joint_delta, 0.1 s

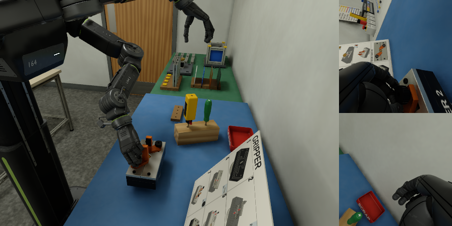R joints 106 -10 -90 49 77 -71 45, 625 142 440, 1 -1 -100, 96 29 1, 58, tips 12 4 105, 18 74 106, 3 75 106, -11 75 102, -23 77 91. L joints 63 6 -99 90 22 -53 24, 479 -140 109, 44 13 -89, -30 95 -1, 6, tips 9 -34 102, 19 -60 105, 5 -46 103, -9 -36 47, -18 -35 43. Torso joints 874. Base. Camera 646 -591 570, -13 85 -51, 99 16 3

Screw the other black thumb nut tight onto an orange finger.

R501501500504500499503501t500500500i500500500m500500500r500500500l500499500 L500501499506500495502501t501502500i499499500m500499500r501501501l500500500 B500500500
